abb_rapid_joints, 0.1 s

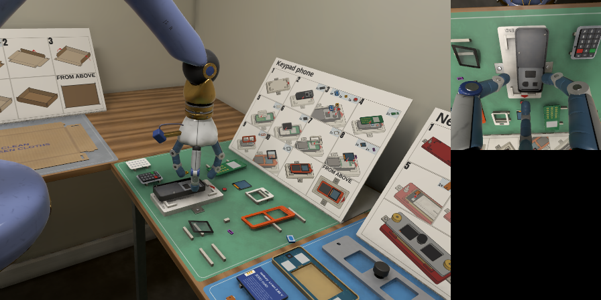R joints -1 38 1 101 -2 42 -58, 533 9 872, -1 -1 -100, 49 87 -2, 61, tips 0 -39 147, 33 19 147, -33 19 147. Torso joints 540. Camera 205 -632 1293, 48 76 -44, 86 -50 7
MoveAbsJ [-0.7,38.1,0.9,100.9,-1.8,41.7,-58.0], vmax, fine, tool0;
g_MoveTo 61.1;
Set_thumb [0.0,-39.0,146.9];
Set_index [33.4,19.0,146.8];
Set_middle [-33.2,18.9,146.8];
Set_torso [540.3];

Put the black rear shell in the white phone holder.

MoveAbsJ [-0.7,36.8,1.3,103.0,-1.3,40.3,-57.7], vmax, fine, tool0;
g_MoveTo 68.3;
Set_thumb [0.0,-42.2,146.8];
Set_index [36.6,20.8,146.5];
Set_middle [-36.7,21.0,146.7];
